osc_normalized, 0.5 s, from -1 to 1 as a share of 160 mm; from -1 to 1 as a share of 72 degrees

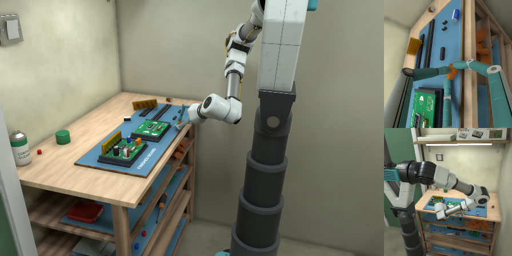R 384 -351 27, 63 -58 -52, -38 35 -86, 12, tips 0 -1 198, 16 7 199, -17 8 198. Base. Camera 17 828 567, 23 -88 -42, -96 -27 3

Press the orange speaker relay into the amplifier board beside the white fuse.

[0.002, 0.003, 0.004, 0.000, 0.000, 0.000, 1.00, 0.000, -0.026, 0.010, 0.062, 0.027, 0.025, -0.069, 0.025, 0.025, 0.000, 0.000, 0.000]
